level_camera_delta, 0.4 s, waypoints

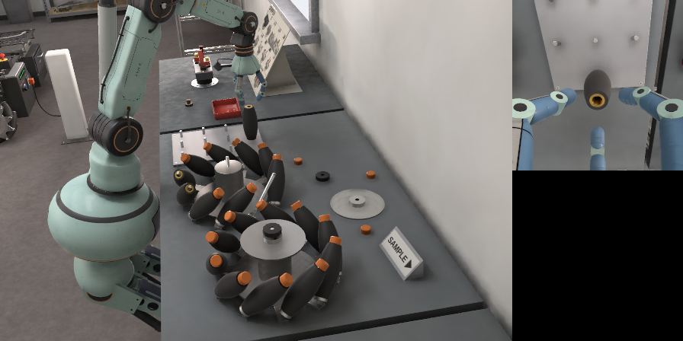R -83 732 1730, -2 100 -2, 42 2 91, 57, tips 0 -37 147, 32 18 146, -32 18 147. Base. Camera 895, -4 51 86, 100 7 0

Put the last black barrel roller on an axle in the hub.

R501504502502500499501i500500500m500500500 B500500500
